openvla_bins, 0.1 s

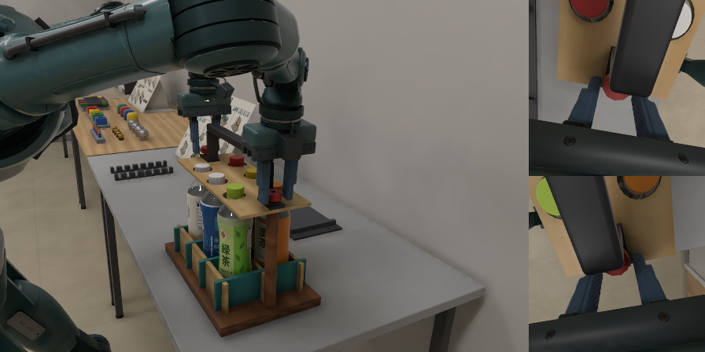R 19 30 737, -5 92 39, 89 -14 44, 36. L -133 -67 1002, 0 96 28, -89 13 -44, 36. Base. Camera 1262, 2 -94 -33

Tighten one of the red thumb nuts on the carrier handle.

129 127 129 129 86 113 83 127 128 127 129 86 113 84 128 128 128
